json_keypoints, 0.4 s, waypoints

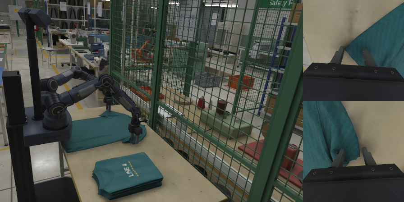R 576 -287 23, 0 0 -100, 21 -98 0, 48. L 582 321 21, 0 0 -100, 1 -100 0, 50. Base. Camera -93 -1622 904, 47 81 -35, 87 -48 8
{"right": {"points": [576.4, -287.1, 142.8, 569.2, -253.9, 22.8, 583.7, -320.2, 22.8]}, "left": {"points": [582.3, 321.6, 141.2, 582.8, 286.0, 21.3, 582.0, 356.5, 21.1]}, "base": [0.0, 0.0, 0.000]}

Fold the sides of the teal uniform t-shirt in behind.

{"right": {"points": [576.3, -287.0, 139.4, 568.9, -254.0, 19.3, 583.3, -320.3, 19.4]}, "left": {"points": [582.4, 321.4, 138.0, 582.9, 286.0, 18.1, 582.1, 356.0, 17.9]}, "base": [0.2, 0.0, 0.000]}
